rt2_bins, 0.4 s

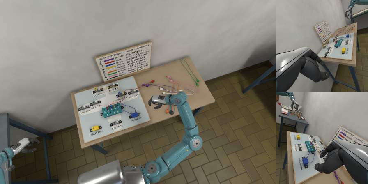R 471 -389 244, -3 31 -95, 75 64 18, 15, tips 15 26 125, 15 68 126, 7 44 74. L 468 392 241, -4 -30 -95, -75 63 -17, 15, tips 15 -26 124, 15 -68 125, 6 -43 74. Base. Camera 98 -176 1356, 41 -12 -90, -33 -95 -2

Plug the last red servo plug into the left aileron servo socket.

0 128 128 128 128 128 128 217 128 128 128 128 128 128 128 128 128 141 92 140 115 140 151 215 128 128 128 128 128 128 128 128 128 128 128 128
